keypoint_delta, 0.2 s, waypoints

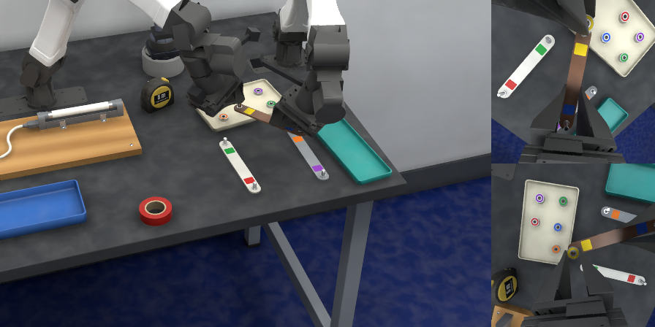R 11 975 1433, 32 91 26, 74 -6 -67, 21. L 93 993 1381, -27 93 23, 57 -3 82, 24. Camera 1066, 2 63 78, 100 -3 0

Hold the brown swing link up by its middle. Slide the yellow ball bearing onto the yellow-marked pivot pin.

R500500500509498494494499507 L500500500494500492506500508
